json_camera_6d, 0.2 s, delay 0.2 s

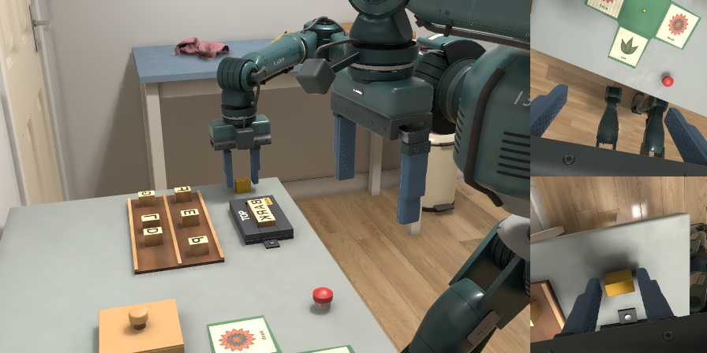R -45 4 1214, 3 92 39, 96 -13 25, 40. L 114 12 644, 2 92 39, -40 -35 85, 110. Base. Camera 502, -2 -92 -39
{"right": {"position": [-0.045, 0.004, 1.214], "rotation": [-0.279, -0.368, 0.887, 0.960, -0.133, 0.247], "gripper": 0.040}, "left": {"position": [0.114, 0.012, 0.644], "rotation": [-0.917, 0.172, -0.361, -0.399, -0.348, 0.848], "gripper": 0.110}, "base": [0.000, 0.000, 0.000]}

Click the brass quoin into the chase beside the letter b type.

{"right": {"position": [-0.045, 0.004, 1.214], "rotation": [-0.280, -0.369, 0.886, 0.960, -0.133, 0.247], "gripper": 0.016}, "left": {"position": [0.114, 0.012, 0.644], "rotation": [-0.917, 0.172, -0.361, -0.399, -0.348, 0.848], "gripper": 0.110}, "base": [0.000, 0.000, 0.000]}
